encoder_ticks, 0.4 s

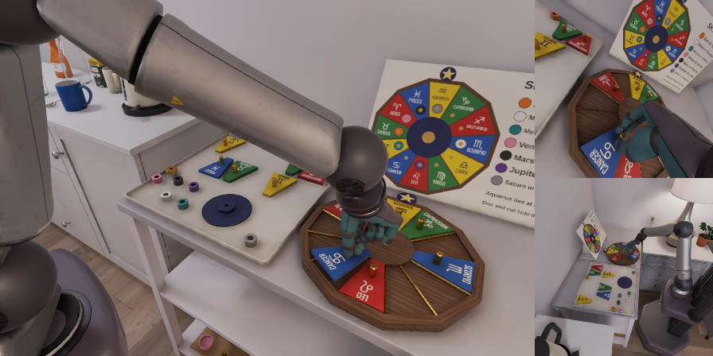R joints 29 24 -8 98 35 40 -60, 499 -233 61, -14 4 -99, 99 1 -14, 4, tips 15 36 124, 24 56 126, 7 54 125, -10 41 60, -21 40 54. Torso joints 470. Base. Camera 133 -420 462, 56 62 -55, 73 -69 -3
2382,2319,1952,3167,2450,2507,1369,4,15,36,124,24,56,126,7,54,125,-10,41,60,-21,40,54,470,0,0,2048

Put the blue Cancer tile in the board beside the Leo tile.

2385,2330,1957,3161,2447,2515,1352,0,16,41,123,23,53,125,7,52,124,-10,41,59,-21,40,54,470,0,0,2048
